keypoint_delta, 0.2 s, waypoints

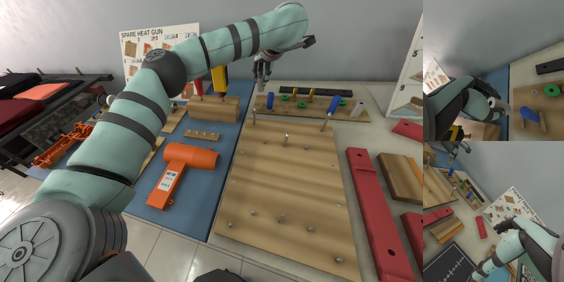R 459 164 88, 0 100 0, 26 0 96, 81, tips 13 -10 103, 18 89 104, 3 90 105. L 128 285 523, -1 100 1, 33 1 -94, 15, tips 13 -24 104, 20 -51 105, 5 -53 106. Base. Head 36 35. Camera 1249, -12 72 68, 99 16 0

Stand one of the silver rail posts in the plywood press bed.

R500500500500500500500500500t500500500i500500500m500500500 L484483455493500515502500486t501487496i499504499m500507497 B500500500
